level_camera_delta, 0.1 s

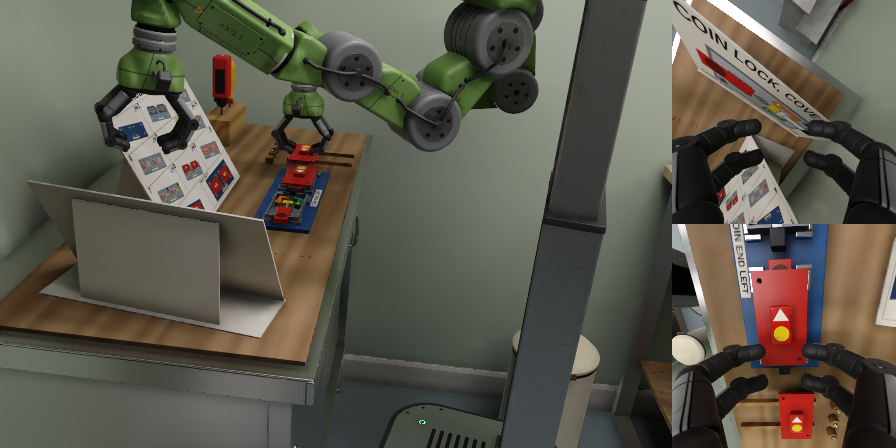R -45 542 1601, 2 100 -1, -99 2 13, 35, tips 18 -25 131, 18 25 131, -18 25 130, -18 -25 131. L -265 356 1026, -13 99 -5, -91 -14 -38, 45, tips 18 31 131, 18 -30 131, -18 -30 131, -18 29 130. Base. Camera 621, 3 41 91, 100 -6 0

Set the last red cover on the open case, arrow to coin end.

R501501546500500501501t500500500i500500500m500501500r500500500 L500500500500500500499t500499500i500500500m500501499r500500500 B500500500
